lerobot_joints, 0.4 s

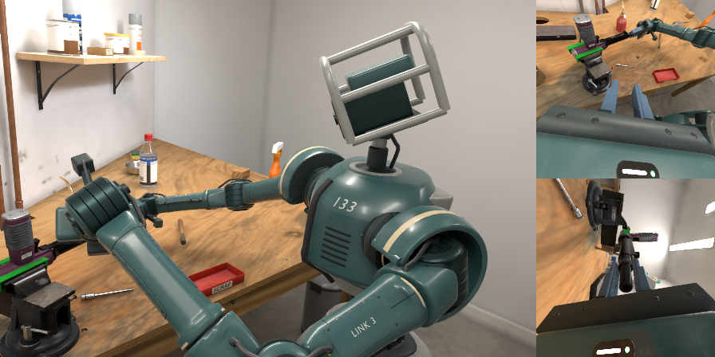R joints 37 59 -35 43 -18 78 143, 546 -472 135, 63 78 1, -31 24 92, 24. L joints 75 21 -45 80 -80 77 -35, 538 -12 320, 5 -84 -54, -100 -5 -1, 24. Torso joints 461. Base. Camera 499 706 636, -32 -90 -28, -95 31 8
{"right_j1.pos": 36.8, "right_j2.pos": 59.0, "right_j3.pos": -34.6, "right_j4.pos": 42.8, "right_j5.pos": -17.8, "right_j6.pos": 78.1, "right_j7.pos": 143.1, "right_grip.pos": 22, "left_j1.pos": 74.6, "left_j2.pos": 21.5, "left_j3.pos": -45.2, "left_j4.pos": 80.2, "left_j5.pos": -79.9, "left_j6.pos": 77.4, "left_j7.pos": -34.8, "left_grip.pos": 22, "t1.pos": 461.0, "forward.pos": 0.0, "left.pos": 0.0, "turn_left.pos": 0.0}

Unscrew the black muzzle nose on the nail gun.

{"right_j1.pos": 34.9, "right_j2.pos": 57.5, "right_j3.pos": -28.2, "right_j4.pos": 42.1, "right_j5.pos": -22.4, "right_j6.pos": 80.0, "right_j7.pos": 103.7, "right_grip.pos": 0, "left_j1.pos": 74.6, "left_j2.pos": 21.6, "left_j3.pos": -45.2, "left_j4.pos": 80.5, "left_j5.pos": -80.0, "left_j6.pos": 77.4, "left_j7.pos": -34.7, "left_grip.pos": 22, "t1.pos": 461.1, "forward.pos": 0.1, "left.pos": 0.0, "turn_left.pos": 0.0}
